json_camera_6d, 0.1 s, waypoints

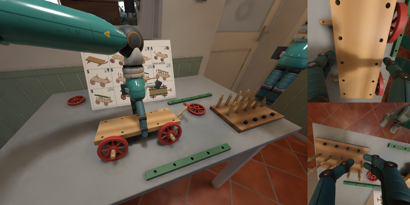R 351 -18 313, 0 81 59, -85 31 -43, 21, tips 0 -20 146, 12 19 147, -12 18 147. L -45 62 353, 7 91 40, 29 36 -89, 118, tips 0 69 145, 12 -67 147, -12 -67 147. Base. Head -3 36. Camera 1049, 0 -81 -58
{"right": {"position": [0.351, -0.018, 0.313], "rotation": [0.531, 0.496, -0.687, -0.847, 0.310, -0.431], "gripper": 0.021, "thumb": [0.000, -0.020, 0.146], "index": [0.012, 0.019, 0.147], "middle": [-0.012, 0.018, 0.147]}, "left": {"position": [-0.045, 0.062, 0.353], "rotation": [0.955, -0.177, 0.239, 0.288, 0.363, -0.886], "gripper": 0.118, "thumb": [0.000, 0.069, 0.145], "index": [0.012, -0.067, 0.147], "middle": [-0.012, -0.067, 0.147]}, "base": [0.000, 0.000, 0.000], "head": [-0.051, 0.620]}

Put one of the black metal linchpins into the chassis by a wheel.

{"right": {"position": [0.351, -0.015, 0.317], "rotation": [0.531, 0.497, -0.687, -0.848, 0.311, -0.430], "gripper": 0.021, "thumb": [0.000, -0.020, 0.146], "index": [0.012, 0.019, 0.147], "middle": [-0.012, 0.018, 0.147]}, "left": {"position": [-0.046, 0.058, 0.351], "rotation": [0.952, -0.189, 0.240, 0.294, 0.359, -0.886], "gripper": 0.119, "thumb": [0.000, 0.069, 0.145], "index": [0.012, -0.067, 0.147], "middle": [-0.012, -0.067, 0.147]}, "base": [0.000, 0.000, 0.000], "head": [-0.053, 0.619]}
